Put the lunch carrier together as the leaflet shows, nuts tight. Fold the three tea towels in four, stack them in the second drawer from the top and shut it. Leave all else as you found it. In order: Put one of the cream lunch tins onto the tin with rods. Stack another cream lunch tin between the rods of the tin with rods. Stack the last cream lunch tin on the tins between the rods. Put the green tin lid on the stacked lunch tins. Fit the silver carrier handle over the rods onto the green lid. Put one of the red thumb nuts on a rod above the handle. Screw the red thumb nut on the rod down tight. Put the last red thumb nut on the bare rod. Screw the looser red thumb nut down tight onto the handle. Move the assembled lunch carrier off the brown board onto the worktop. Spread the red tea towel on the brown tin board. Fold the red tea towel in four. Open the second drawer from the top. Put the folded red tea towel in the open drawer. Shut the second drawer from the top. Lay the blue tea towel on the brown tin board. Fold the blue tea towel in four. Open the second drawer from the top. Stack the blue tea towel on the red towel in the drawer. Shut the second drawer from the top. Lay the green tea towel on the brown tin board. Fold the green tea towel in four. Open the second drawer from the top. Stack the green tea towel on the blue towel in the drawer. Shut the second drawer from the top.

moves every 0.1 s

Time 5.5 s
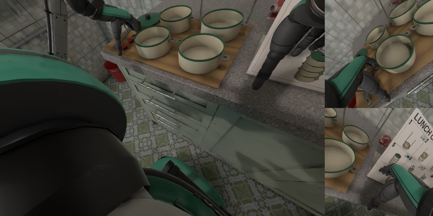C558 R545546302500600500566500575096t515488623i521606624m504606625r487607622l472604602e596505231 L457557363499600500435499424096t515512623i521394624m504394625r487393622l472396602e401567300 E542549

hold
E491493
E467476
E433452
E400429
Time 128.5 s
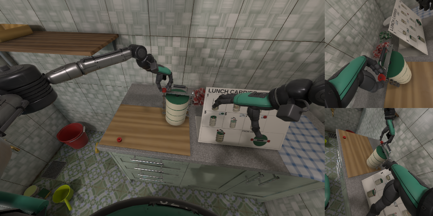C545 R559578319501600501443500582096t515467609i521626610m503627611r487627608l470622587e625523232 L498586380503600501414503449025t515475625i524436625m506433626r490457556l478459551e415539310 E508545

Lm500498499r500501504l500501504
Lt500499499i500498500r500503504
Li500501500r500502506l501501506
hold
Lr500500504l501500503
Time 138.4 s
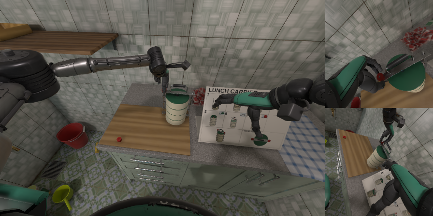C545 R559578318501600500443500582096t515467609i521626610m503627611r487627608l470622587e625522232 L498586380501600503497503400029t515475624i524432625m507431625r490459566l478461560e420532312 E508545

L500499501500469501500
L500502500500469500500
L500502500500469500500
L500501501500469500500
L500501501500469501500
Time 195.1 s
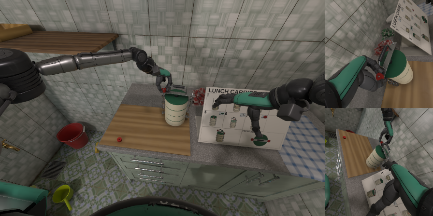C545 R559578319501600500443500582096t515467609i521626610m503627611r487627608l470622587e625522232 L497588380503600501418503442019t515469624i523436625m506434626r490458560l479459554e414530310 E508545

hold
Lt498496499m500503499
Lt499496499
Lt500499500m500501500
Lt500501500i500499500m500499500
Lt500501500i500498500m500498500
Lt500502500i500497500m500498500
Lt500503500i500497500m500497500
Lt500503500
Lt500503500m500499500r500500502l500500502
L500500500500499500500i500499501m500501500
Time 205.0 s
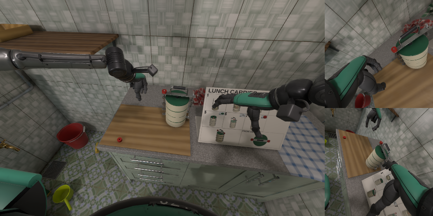C545 R559578319501600500443500582096t515467609i521626610m503627611r487627608l470622587e625522232 L471582362500600501484501401039t515480625i524427626m506427625r490460566l479461560e392518294 E508545

L473517479499486500500m500498500
L475519480499486501500t500502500i500498500m500498500e487505487
L476520481500487501500
L476522482500489500500
L476524483499492500500
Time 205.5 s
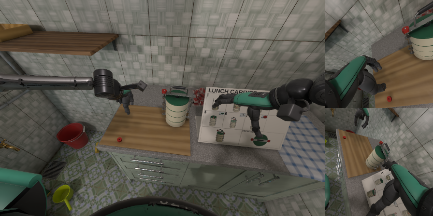C545 R559578319500600500443500582096t515467609i521626610m503627611r487627608l470622587e625522232 L456593350501600501511501401043t514482625i524424626m506424625r490460566l479461560e384523286 E508545

L476527483499495500500
L478529485500496500500
L479532486500495500500
L480533487500495500500
L481533488500495500500e494515488
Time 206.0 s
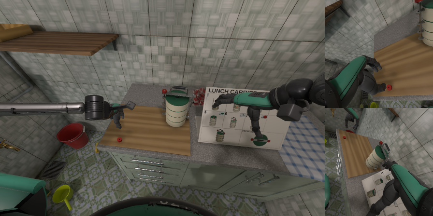C545 R559578319501600501443500582096t515467609i521626610m503627611r487627608l470622587e625522232 L444609341501600500520500402044t514482625i524424626m506424625r490460566l479461560e378531278 E508545

L482533488500494500500e495515489
L484531490500495500500e497513493
L488526493500497500500
L492525495500498500500
L496522497
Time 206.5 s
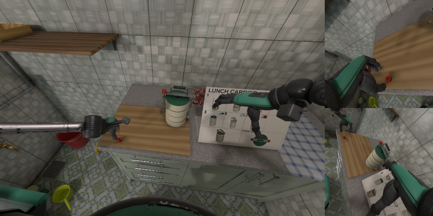C545 R560578319501600500443500582096t515467609i521626610m503627611r487627608l470622587e625522232 L436625337500600501527500404044t514482625i524424626m506424625r490460566l479461560e377536275 E508545

L499521499e504508506
L500519500e504508506
L500514500e504507505
L500509500
L500505500
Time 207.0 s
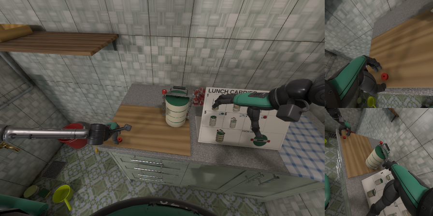C545 R559578319501600501443500582096t515467609i521626610m503627611r487627608l470622587e625522232 L435635336500600501527501404044t514482625i524424626m506424625r490460566l479461560e379540278 E508545

hold
hold
hold
L500500501
L500502501t501500500i499501500
L500504502
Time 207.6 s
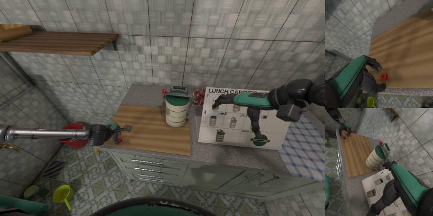C545 R559578319501600501443500582096t515467609i521626610m503627611r487627608l470622587e625522232 L435636337500600501527501404043t515482625i524424626m506424625r490460566l479461560e379541278 E508545

L500506503t500499500m500501500
L501507503
L501508502i500501500
L500509501t500499500m500501500
L500508500
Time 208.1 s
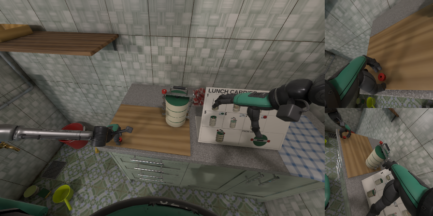C545 R559578319501600501443500582096t515467609i521626610m503627611r487627608l470622587e625522232 L436640338500600501527501404041t515481625i523425626m506425625r490460566l479461560e381542281 E508545

L500505500
L500503500
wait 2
L500502499499500500500i501500500
hold
Li501499499
Lt500497500i500503500m500502501
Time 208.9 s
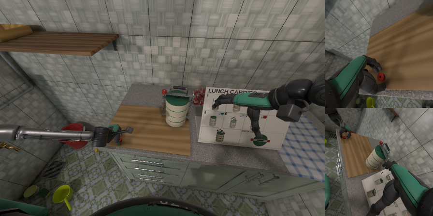C545 R559578319501600501443500582096t515467609i521626610m503627611r487627608l470622587e625522232 L436641338500600501527501404040t515481625i524426625m506426625r490460566l479461560e381543281 E508545

Lt500494500i500505500m500505500
Li500504500
Lt500494500i500505500m500505500
Lt500495500i500505500m500505500
Lt500494500m500505500
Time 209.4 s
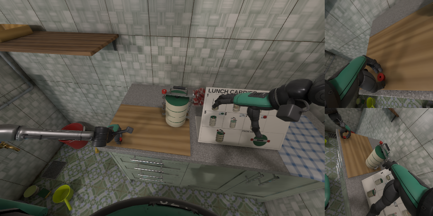C545 R559578319501600501443500582096t515467609i521626610m503627611r487627608l470622587e625522232 L436641338500600501527501404029t515475625i524433625m506429626r490460566l479461560e381543281 E508545

Lt500494500i500505500m500506500
Lt500494500i500505500
Lt500494499i500505500m500506499
Lt500498499i500501500m500507499
Lm500506499
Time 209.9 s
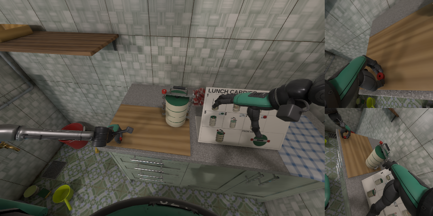C545 R559578319501600501443500582096t515467609i521626610m503627611r487627608l470622587e625522233 L436641338500600501527501404020t515470625i524437626m507434625r490460566l479461560e381543281 E508545

Lt501496499i499504499m500501500
Lt501490498i499506499m500502499r500500498l500499499
Lt502484496i499508498m500505498r500500497l501500497
Lt502483495i499509497
Lm499507497r500500497l501499497
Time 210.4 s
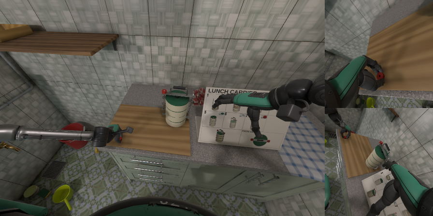C545 R559578319501600501443500582096t515467609i521626610m503627611r487627608l470622587e625522232 L436641338500600501527501404017t515468624i525438626m507434625r490460563l479461557e381543281 E508545

Li498509497r500500497l501500497
Lt501486496
Lr500500497l500500498
hold
Lr500499497l500500498
hold
Ll500499498
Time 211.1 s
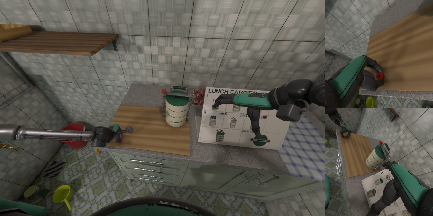C545 R559578319501600501443500582096t515467609i521626610m503627611r487627608l470622587e625522232 L436641338500600501527501404017t515468624i524438626m506435625r490459558l479461553e381543281 E508545

Lt501486496r499499498
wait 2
L499501498r500498499l500499499
L499499498
L499495498
L500491500
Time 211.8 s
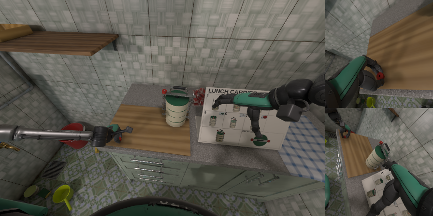C545 R559578319501600500443500582096t515467609i521626610m503627611r487627608l470622587e625522232 L435639338500600500527500404017t515468624i524438625m506435625r490457556l478458551e381542281 E508545

L500488500
L501486500
L503482501
L507478502500499500500
L513472504500498500500e501492504
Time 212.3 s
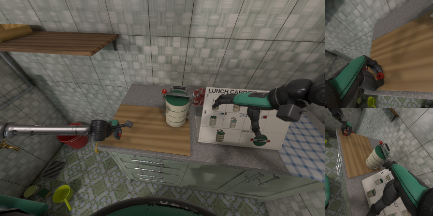C545 R559578319501600501443500582096t515467609i521626610m503627611r487627608l470622587e625522232 L438630338500600500528500404017t515468624i524438625m506435625r490457556l478458551e379540278 E508545

L517467505e504491508
L519465505500498501500e505491510
L520465505e506492511
L520465506500498500500e507491512
L519466505e508492512
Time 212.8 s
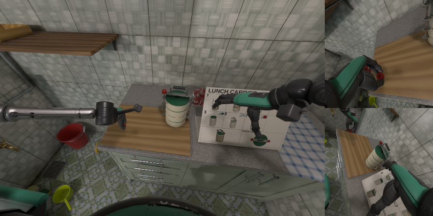C545 R559578319501600500443500582096t515467609i521626610m503627611r487627608l470622587e625522232 L447613341500600501532501405017t515468624i524438625m506435625r490457556l478458551e382535284 E508545

L519465505500498500500e510490514
L520466505500498500500e512488516
L521466506500498500500t500486496e514489517
L522467506499498501500e516489518
L524469507499498501500e519489520
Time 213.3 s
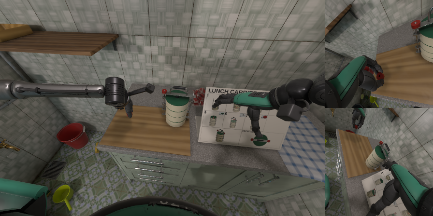C545 R559578319501600501443500582096t515467609i521626610m503627611r487627608l470622587e625522232 L460593344500600500536500407017t513468624i524438625m506435625r490457556l478458551e388529292 E508545

L527472508500498500500e522488521
L530475508500498500500
L533477509500497500500
L535482509500497500500
L536485509500497500500
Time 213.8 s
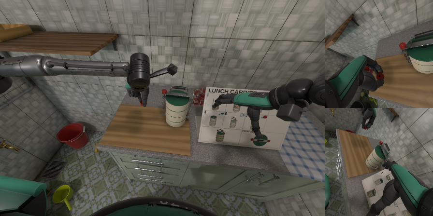C545 R559578319501600501443500582096t515467609i521626610m503627611r487627608l470622587e625522232 L475581349500600500540500408017t513469624i524438625m506435625r490457556l478458551e403524304 E508545

L536488510500497500500
L537489510501497500500e538493517
L538490510501497500500e540493515
L538490510500498500500e540493512
L538491510500498499500
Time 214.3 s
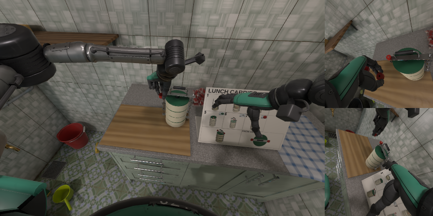C545 R559578319501600501443500582096t515467609i521626610m503627611r487627608l470622587e625522232 L498575355500600500545500411017t513469624i524438625m506435625r490457556l478458551e424521313 E508545

L538491510501497500500t502485496
L538490510501497500500
L538490510500497500500
L538491510500497499500
L537492510501497499500
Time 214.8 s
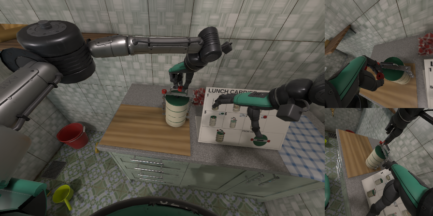C545 R559578319501600500443500582096t515467609i521626610m503627611r487627608l470622587e625522232 L518570360500600500550500414017t513468625i524438625m506435625r490457556l478458551e446520315 E508545

L531495510501498500500e536497495
L524499510
L519504511
L516509512
L514512512
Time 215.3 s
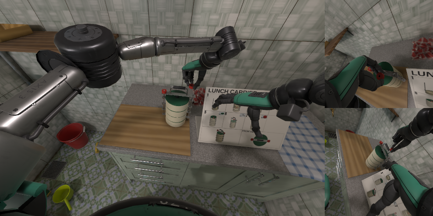C545 R559578319501600501443500582096t515467609i521626610m503627611r487627608l470622587e625522232 L530572366500600500551500414017t513468625i524438625m506435625r490457556l478458551e463521312 E508545

L512513512
L511513512501500499500t503485495e514515496
L509514510e514516497
L505513506
L502510502
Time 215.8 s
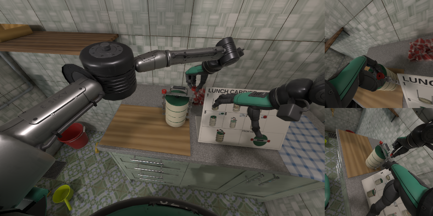C545 R559578319501600501443500582096t515467609i521626610m503627611r487627608l470622587e624522232 L534579371500600500551500414017t514468624i524438625m506435625r490457556l478458551e470528310 E508545

L500510500
L500508500
L499505500
L500503500
hold
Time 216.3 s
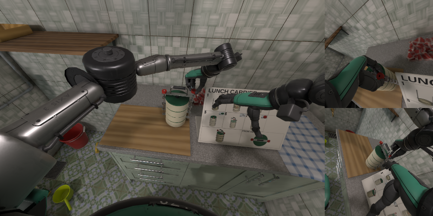C545 R559578319501600500443500582096t515467609i521626610m503627611r487627608l470622587e625522232 L534582371500600501551500414017t514468624i524438625m506435625r490457556l478458551e471530310 E508545

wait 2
L499500500
L500501500501500500500
L500502499502500499500
L501502499503500499500
L500501500503500499500e497507502
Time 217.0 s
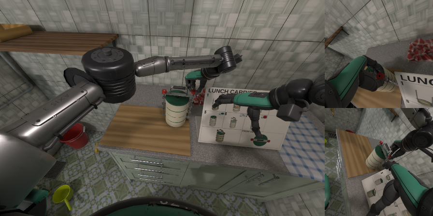C545 R559578319501600500443500582096t515467609i521626610m503627611r487627608l470622587e625522232 L535583371501600504551503414017t514468624i524438625m506435625r490457556l478458551e470530311 E508545

Le497507501
hold
L500499500501500500500
hold
hold
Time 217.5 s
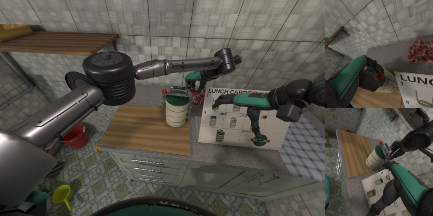C545 R559579319501600500443500582096t515467609i521626610m503627611r487627608l470622587e625522232 L535584371501600506551504414017t514468624i524438625m506435625r490457556l478458551e469532311 E508545

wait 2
L500500500
L501501500
L501502500
L500502500
L500502500
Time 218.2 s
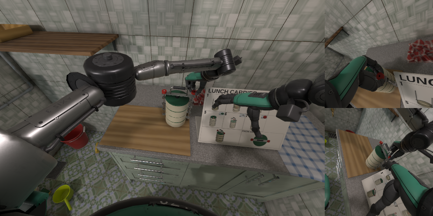C545 R559578319501600501443500582096t515467609i521626610m503627611r487627608l470622587e625522232 L535584371501600506551504414017t514468624i524438625m506435625r490457556l478458551e470533311 E508545

L500502500
L500502499
L500502500
hold
hold
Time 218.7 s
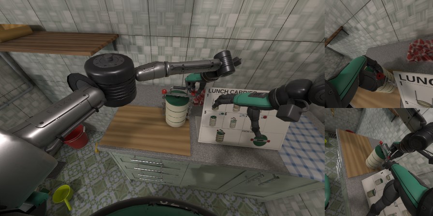C545 R559578319501600500443500582096t515467609i521626610m503627611r487627608l470622587e625522232 L535585372501600506551504414017t514468624i524438625m506435625r490457556l478458551e470533311 E508545

L500500499
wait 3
L500500500
hold
L500501500
L500502500
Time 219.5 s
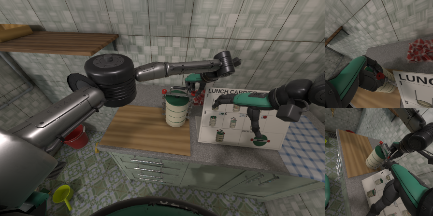C545 R559578319501600501443500582096t515467609i521626610m503627611r487627608l470622587e625522232 L535586371501600506551504414017t514468624i524438625m506435625r490457556l478458551e470533311 E508545

L500502500
L500502500
L500503499
hold
L500501500i498509497m501506498
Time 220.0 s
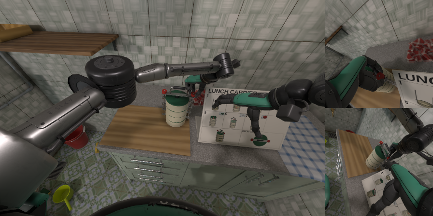C545 R559578319501600500443500582096t515467609i521626610m503627611r487627608l470622587e625522232 L535587371501600506551504414017t514468624i524438625m506435625r490457556l478458551e470534311 E508545

hold
L500500499500505500500
L500500499500511500500
L500500499500518500500
L500500499500524499500t500491498i499508498m500504499
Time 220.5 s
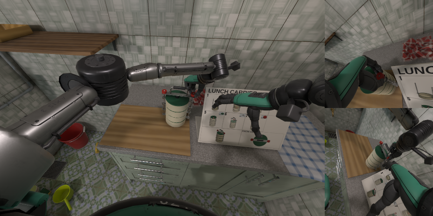C545 R559579319501600501443500582096t515467609i521626610m503627611r487627608l470622587e625522232 L535587371502600505538504408017t515468624i523438625m507434625r490457556l478458551e464534313 E508545

L500500499500526499500
L500500499500526500500
L501500499500526500500t501490497e474498504
L501500499500526500500
L501500499500526500500
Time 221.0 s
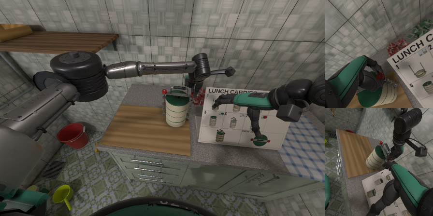C545 R559578319501600500443500582096t515467609i521626610m503627611r487627608l470622587e625522232 L535587371504600504485504401017t514469624i524439626m507434625r490457556l478458551e450534316 E508545

L501500499500526499500
L500500500500526499500
L500499500500526499500
L501499500500525499500e488501500
L501499500501525500500
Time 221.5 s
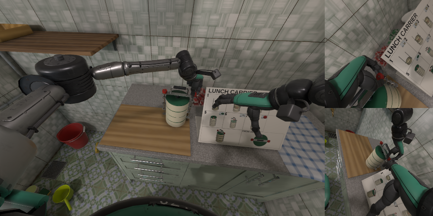C545 R560578319501600500443500582096t515467609i521626610m503627611r487627608l470622587e625522232 L535587371506600501441504419017t513469624i524440625m507435625r490457556l478458551e441535316 E508545

L501499500501526500500t503489497i499505498
L500499500500526499500
L500499500500526499500
L501499500501525500500
L501499500501521500500t501487496i499506498m500505498
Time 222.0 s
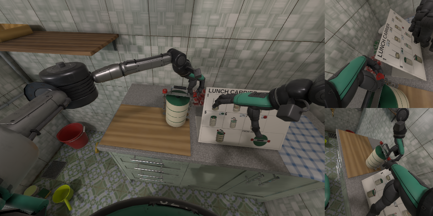C545 R560578319501600500443500582096t515467609i521626610m503627611r487627608l470622587e625522232 L535588371505600498411504454017t515469624i524439625m507435625r490457556l478458551e441540315 E508545

L501499500501516500500t501485496i499507498
Lm499506498
L501499499500503500500
hold
Lm500505498
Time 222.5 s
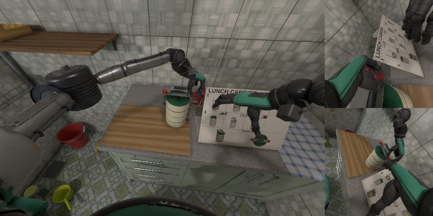C545 R560578319501600500443500582096t515467609i521626610m503627611r487627608l470622587e625522232 L535588371505600498407504465016t515469625i524440625m506436625r490457556l478458551e442541315 E508545

Lt500488496i499505498m500504498
Lt500496499i500502499m500501499
Lt500501500i500499500m500499500
Lt500501500i500498500
Lt500501500i500497500m500498500
Lt501501499i500497500m500497500
Lt501504499i500493500m500495500r500501501l500501501
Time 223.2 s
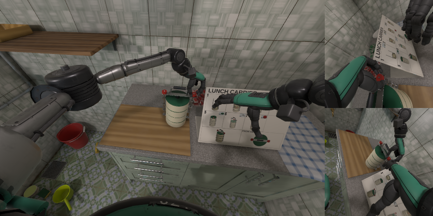C545 R559578319501600501443500582096t515467609i521626610m503627611r487627608l470622587e625522232 L535587371505600498407504464023t515473624i524437625m506433625r490457556l478458551e442541315 E508545

Lm500497500r500501502
Lm500499500r500502506l500501504
Lt500501500r500501504l501501504
L499500500500498500500t500499500r500502507l501501506
L500500500500493500500r500501505
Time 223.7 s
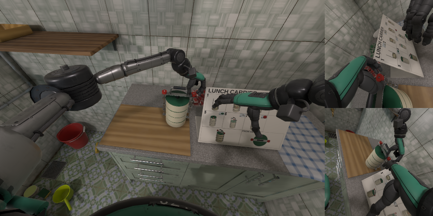C545 R559578319501600500443500582096t515467609i521626610m503627611r487627608l470622587e625522232 L535588371505600498408504462029t515476624i524431625m506431625r490460563l479461556e442541315 E508545

L500500500500486500500l501501504
L500500499500477500500r500500502l500500502e491487501
L499500499500469501500
L499500499499466501500
L501500499499466500500
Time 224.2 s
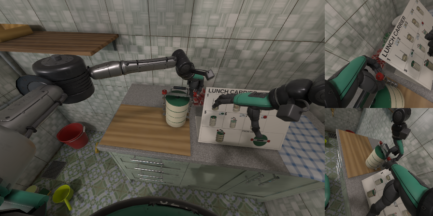C545 R559578319501600501443500582096t515467609i521626610m503627611r487627608l470622587e625522232 L535588371505600501437504423029t515475624i524431625m506431625r490460566l478461559e440535316 E508545

L501500500500466500500
L500500501500466500500e517492500
L500500500500466500500
L500500501500465500500
L500501500499465500500
